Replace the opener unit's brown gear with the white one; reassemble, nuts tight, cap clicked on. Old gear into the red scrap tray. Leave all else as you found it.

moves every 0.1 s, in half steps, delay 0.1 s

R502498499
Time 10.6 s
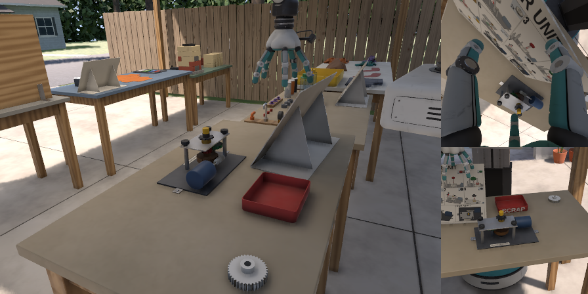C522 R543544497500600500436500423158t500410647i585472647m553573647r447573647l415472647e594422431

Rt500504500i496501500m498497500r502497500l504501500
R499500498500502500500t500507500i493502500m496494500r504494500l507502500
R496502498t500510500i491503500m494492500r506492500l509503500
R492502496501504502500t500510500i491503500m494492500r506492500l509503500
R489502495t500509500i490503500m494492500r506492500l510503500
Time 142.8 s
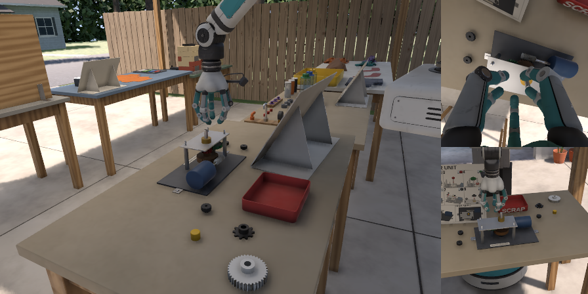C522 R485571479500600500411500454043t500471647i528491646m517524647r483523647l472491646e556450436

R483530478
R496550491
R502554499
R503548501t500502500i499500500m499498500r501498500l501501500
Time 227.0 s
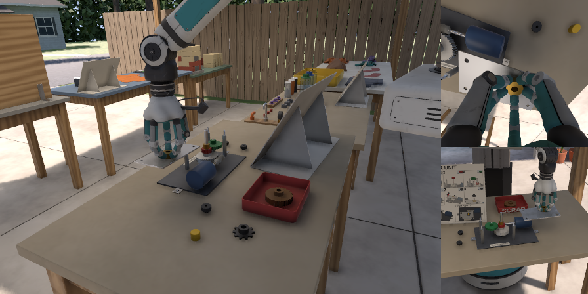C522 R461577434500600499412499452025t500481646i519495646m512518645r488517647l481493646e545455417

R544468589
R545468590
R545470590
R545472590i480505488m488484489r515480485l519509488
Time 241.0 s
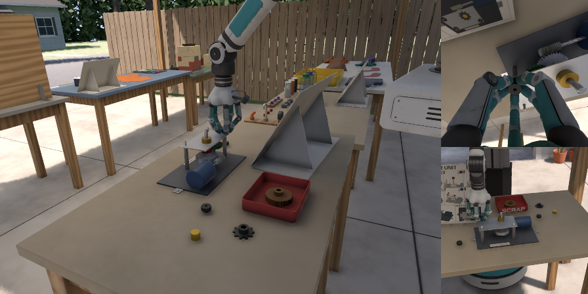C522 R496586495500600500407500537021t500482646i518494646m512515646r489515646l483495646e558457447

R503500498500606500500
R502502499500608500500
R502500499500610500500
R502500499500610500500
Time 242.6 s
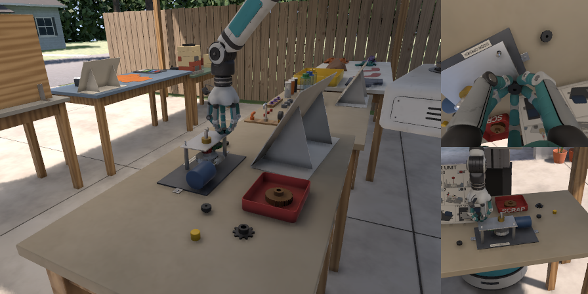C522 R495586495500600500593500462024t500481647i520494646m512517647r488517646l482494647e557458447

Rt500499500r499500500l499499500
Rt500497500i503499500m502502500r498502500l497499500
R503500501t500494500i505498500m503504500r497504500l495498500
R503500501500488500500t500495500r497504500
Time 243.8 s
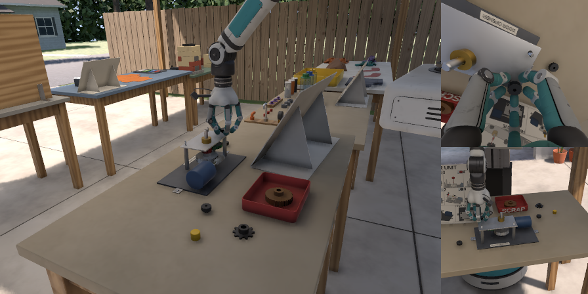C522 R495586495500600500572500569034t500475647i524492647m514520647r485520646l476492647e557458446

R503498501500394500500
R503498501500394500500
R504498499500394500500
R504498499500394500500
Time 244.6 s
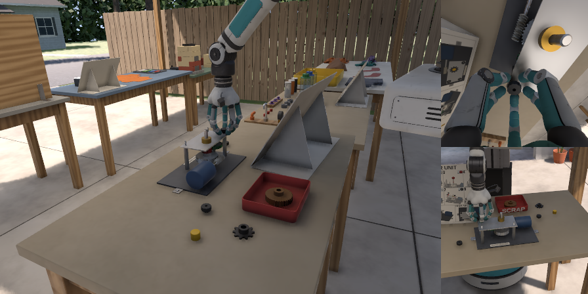C522 R495586495500600500431500573034t500475647i524492647m514520647r485520646l476492647e558458447

R503498501500394500500
R503498501500396500500
R503498501500396500500
R503498501500394500500
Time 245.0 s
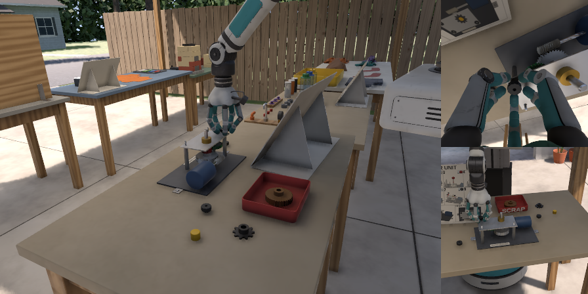C522 R495586495500600500400500504034t500475647i524492647m514520647r485520646l476492647e558458447

R502498499500394500500
R503498498500394500500
R504498499500394500500
R503498501501394502500
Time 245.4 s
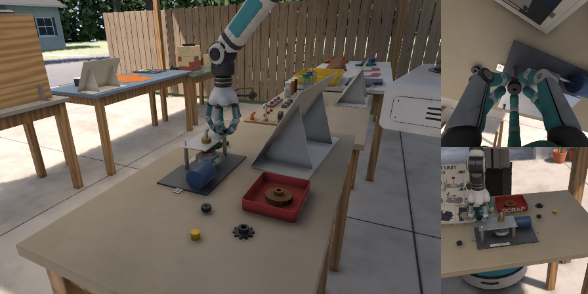C522 R495586495500600500426500433034t500475647i524492647m514520647r485520646l476492647e557458447

R503498501501394502500
R503498501500394500500
R503496501500394500500
R503498501500394500500t500504500i496501500m498497500r502498500l503501500
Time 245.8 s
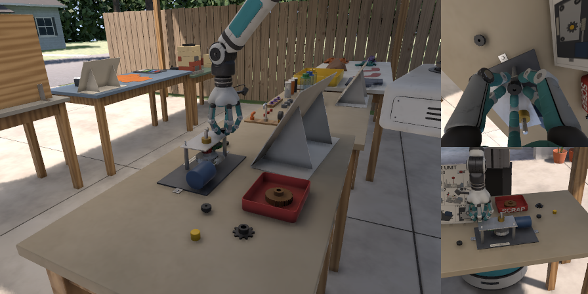C522 R495586495500600500495500400034t500475647i524492647m514520647r485520646l476492647e557458447

R503498501501394502500t500505500i495502500m497496500r503497500l505502500
R504498499501406502500t500505500i495502500m497496500r503497500
R504496499500446500500t500505500i494502500m497495500r503496500l505502500
R503498501500482500500t500505500i494502500m497495500r503496500l505502500
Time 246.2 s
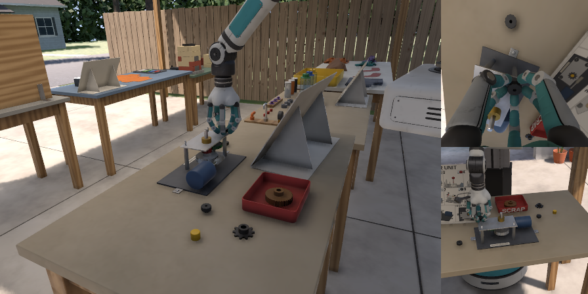C522 R496586495500600500561500421026t500480647i520494647m512517647r488517647l480493647e558457447

Rt500500499i499500499m500499499r503496500l501501499
Rt500505497i493502496m496493496r504495497l507503496
R502500499500514500500t500510494i485504491m491487491r508489492l514505491
R502498499500552500500t500515492i479506487m488482487r512484487l520507487
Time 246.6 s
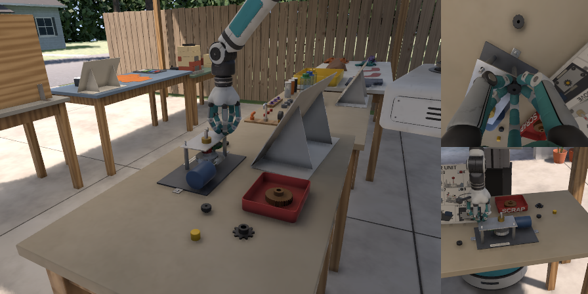C522 R496586495500600500562500422022t500481647i518495647m511515647r489516647l481493647e558458447

R503498501500588500500l519507489
R503496501500604500500m487484488r509484489
R503496501500606500500i480507488l518506490
R503496501500606500500
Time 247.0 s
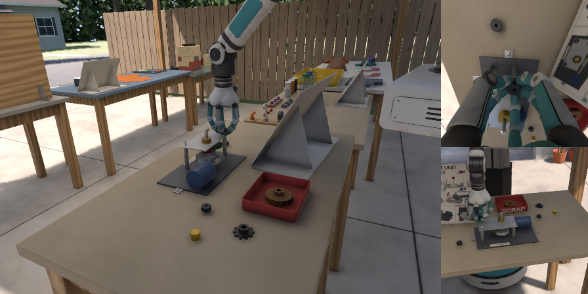C522 R496586495500600500504500400021t500482646i517494646m511514646r490516646l482494646e557458447

R503496501500606500500
R503496501500606500500
R503496501501606502500
R503496501501606502500
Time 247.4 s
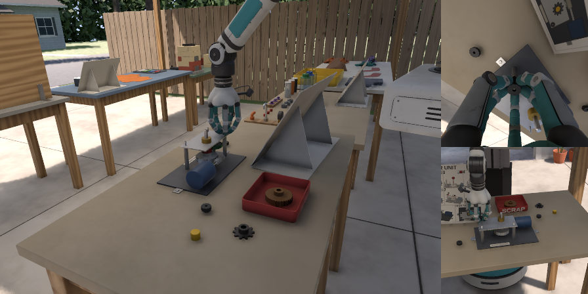C522 R496586495500600500433500426021t500482646i517495646m510515646r490515646l482494646e558458446

R503496501498606501500
R501496502498606501500
R503496501500606500500
R503496501500606500500
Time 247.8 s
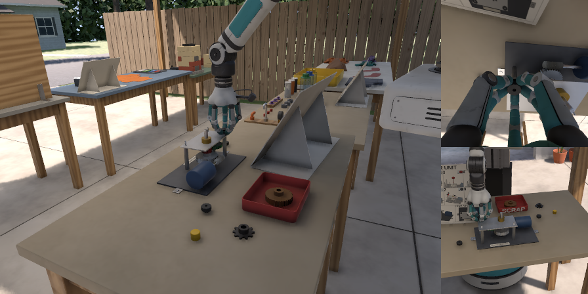C522 R495586495500600500400500494021t500482646i517495646m510515646r490515646l482494646e557458446

R503496501500606500500
R503496501500606500500
R503496501500606500500
R503496501500606500500
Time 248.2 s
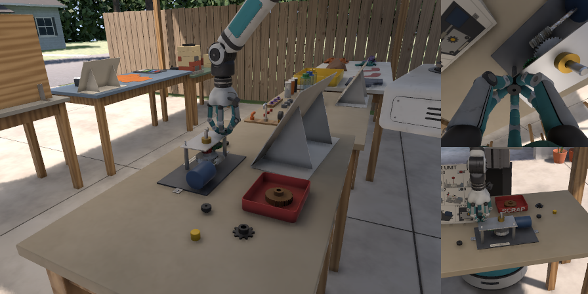C522 R495586495500600500425500566021t500482646i517495646m510515646r490515646l482494646e557458446

R503496501501606502500
R503496501501606502500
R503496501498606501500
R503496501498606501500
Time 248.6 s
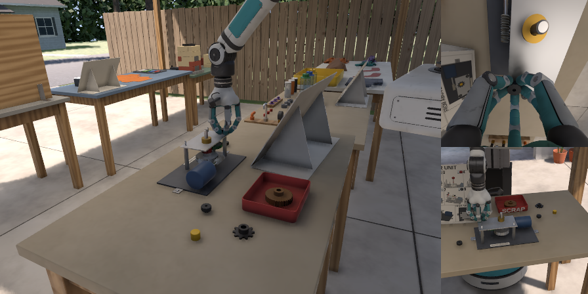C522 R495586495500600500493500600021t500482646i517495646m510515646r489515646l482494646e557458447

R504496499500606500500m488484489r509483489l519506489
R504496499500606500500
R504496499500608500500
R504496499500608500500
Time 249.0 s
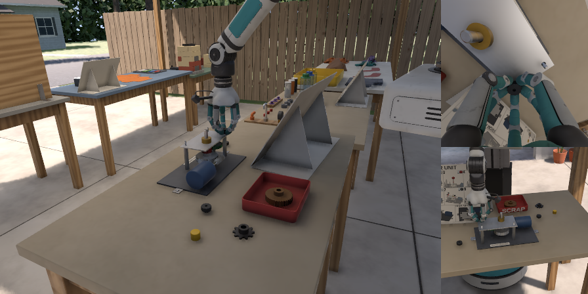C522 R495586495500600500565500576021t500482646i517495646m510515646r489515646l482493646e557458447

R504496499500606500500
R504496499500606500500t500513493i481506489m489484489r509484490l517507490
R502496499500606500500t500506497i491503496m495492496r504492496l509503496
R502496499500606500500t500500499i499500500m500500501r501500500l501500500
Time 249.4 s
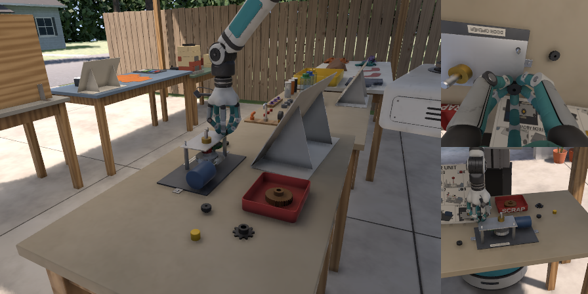C522 R496586495500600500600500507021t500482646i517495647m510515646r489515646l482493646e558458447

R502496499500590500500t500499500i501500500m500501500r500501500l500499500
R503496501500550500500r499500499l499500499
Rt500499500i500500499m500501499r499500499l499500499
Ri501500499m500501499r499500499l499499499
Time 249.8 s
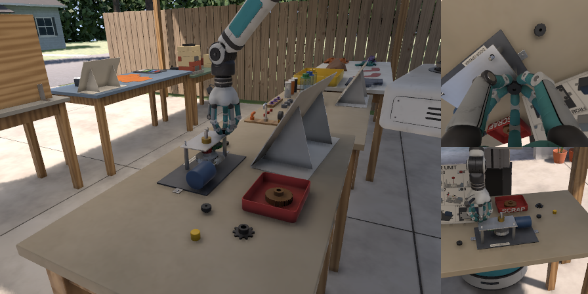C522 R496586495500600500590500457025t500480647i519494647m512516647r489517646l480493647e558458447

Rt500496500i504499499m502503499r497503500l496498500
Rr497503500
R502498499500472500500m502503500r498502500l498499500
R502498499500432500500l499500500
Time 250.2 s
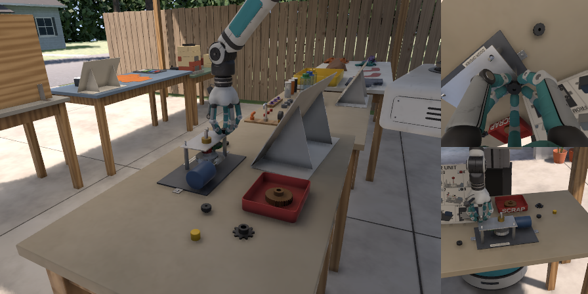C522 R495586495500600500591500459031t500476647i522493646m513519646r486520646l477491646e558458447

R504498499500404500500
R504498499501394502500l499501500
R503498501501394502500
R503498501500394500500
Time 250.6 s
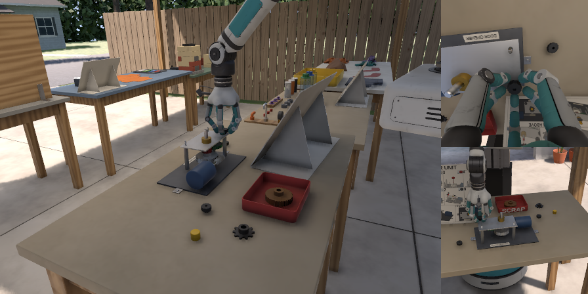C522 R496586495500600500596500527033t500476647i523493646m514520646r486520646l477492646e558457446

R503498501500394500500
R503498501500394500500
R503498501500394500500i500499500
R503498501500394500500
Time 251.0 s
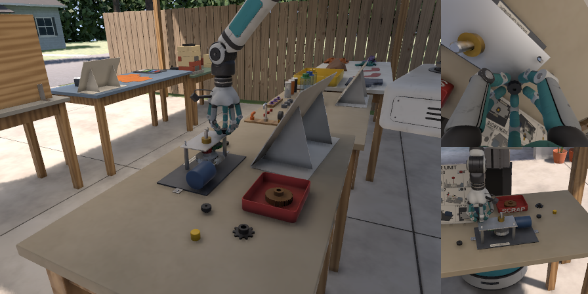C522 R495586495500600500549500587033t500476647i523493646m514520646r486520646l476492646e558457446

R503498501500394500500
R503498501500394500500
R503498501500394500500
R503498501500394500500
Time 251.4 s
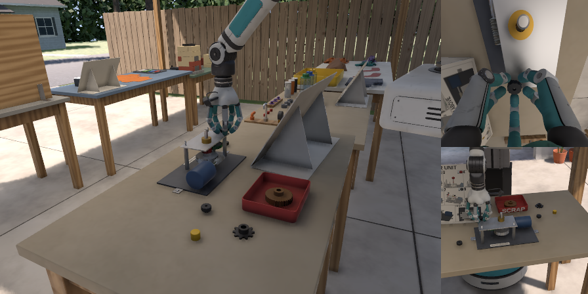C522 R495586495500600500474500596033t500476647i523492646m514520646r486520646l476492646e558458447

R503498501500394500500
R502498499500394500500
R502498499500396500500
R503498501500394500500
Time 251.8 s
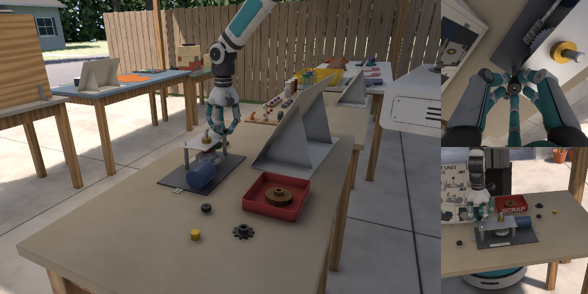C522 R495586495500600500413500550033t500476647i523492646m514520646r486520646l476492646e558458447

R504498499500394500500
R504498499500394500500
R503498501500394500500
R503498501500394500500
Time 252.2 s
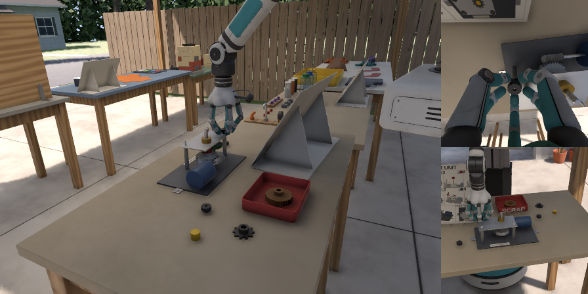C522 R496586495500600500403500475033t500476647i523492646m514520646r486520646l476492646e558458447

R503498501500394500500
R502498499501394502500
R502498499501394502500
R503498501500394500500
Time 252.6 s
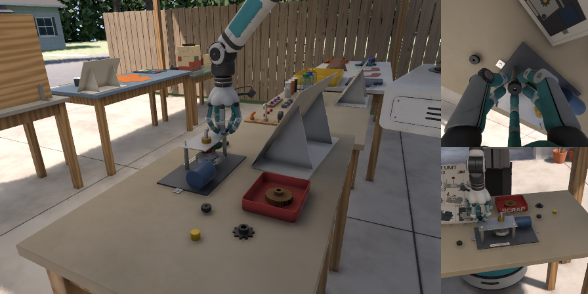C522 R495586495500600500449500414033t500476647i523492646m514520646r486520646l476492646e558458447

R503498501500394500500
R503498501500394500500t500502500i499501500m499499500l501500500
R504498499500396500500t500505500i496502500m498496500r502497500l504501500
R503498501501396502500
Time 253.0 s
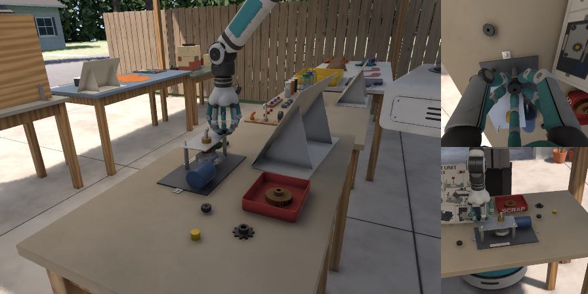C522 R495586495500600500524500403032t500477647i523492646m514520646r486520646l477492646e557458447

R503498501501424502500t500505500i496501500m497496500l504501500
R503496501500466500500t500505500i496501500m497496500r502497500l504502500
Rt500501500i496501500m497496500r502497501l504502500
Rt500500499i495502500m500500499r501499500l500501500
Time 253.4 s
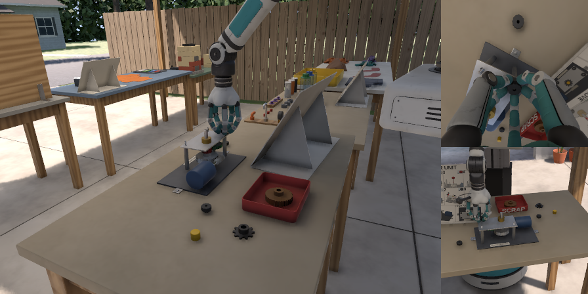C522 R495586495500600500563500423024t500481647i519494647m512516647r488517647l480494647e558458447

R503498498500502500500t500506497i494502497m496494496r503496497l506502497
R502500499500532500500t500512494i488504492m492488491r508490492l513504492
R502498499500574500500t500515493i483505489m489484490r510486490l518506490
R502498499500598500500t500515492i482506488m488483489r510485490l518506489
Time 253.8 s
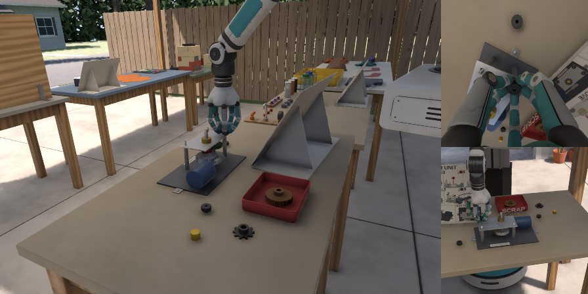C522 R495586495500600500550500413022t500482647i517494646m511515646r489516646l482494646e557458447

R502496499500606500500
R503496498500606500500i482507489l517505490
R502496499501606502500i483507489r509485490
R502496499501606502500
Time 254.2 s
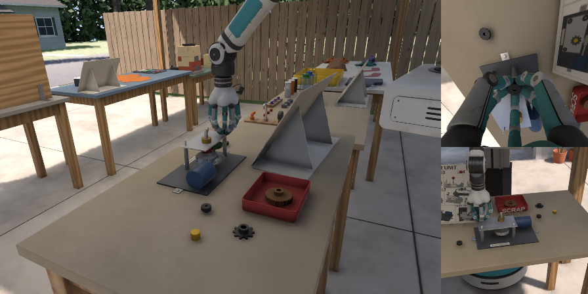C522 R496586495500600500475500403021t500482646i517494646m511515646r489516645l482494646e558458446

R502496499498606501500
R502496499498606501500
R503496501500606500500
R500496500500606500500
